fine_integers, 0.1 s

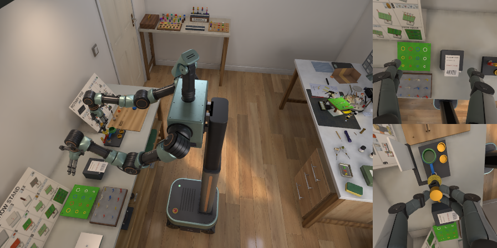R 667 -103 229, -3 1 -100, -98 18 4, 16, tips 0 -17 145, 12 17 146, -12 17 146. L 655 238 287, 29 0 -96, 0 -100 0, 126, tips 0 75 145, 12 -74 147, -12 -74 147. Base. Camera -50 827 1384, 9 -65 -75, -99 -14 0
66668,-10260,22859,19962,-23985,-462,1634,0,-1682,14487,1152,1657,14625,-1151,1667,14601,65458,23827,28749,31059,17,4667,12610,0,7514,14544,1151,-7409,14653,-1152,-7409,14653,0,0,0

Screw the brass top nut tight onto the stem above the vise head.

66658,-10326,22733,16147,-26745,-509,64,0,877,13131,1152,-496,13722,-1151,-388,13697,65461,23814,28771,31052,19,4661,12610,0,7516,14544,1151,-7410,14652,-1152,-7410,14652,2,-2,1
